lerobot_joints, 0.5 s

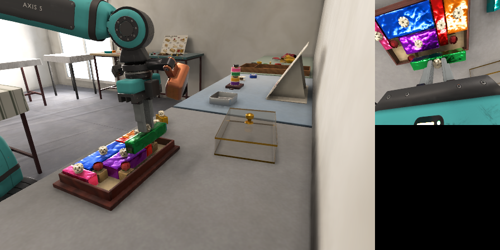R joints -27 -17 121 -1 74 24, 440 190 917, 6 0 -100, -7 100 0, 20. Camera 807 -220 1137, -47 79 -38, 86 51 -1
{"j1.pos": -27.4, "j2.pos": -17.4, "j3.pos": 120.5, "j4.pos": -1.5, "j5.pos": 73.6, "j6.pos": 23.9, "grip.pos": 19}

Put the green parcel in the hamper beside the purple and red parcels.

{"j1.pos": -27.4, "j2.pos": -17.2, "j3.pos": 121.7, "j4.pos": -1.5, "j5.pos": 72.1, "j6.pos": 24.0, "grip.pos": 0}
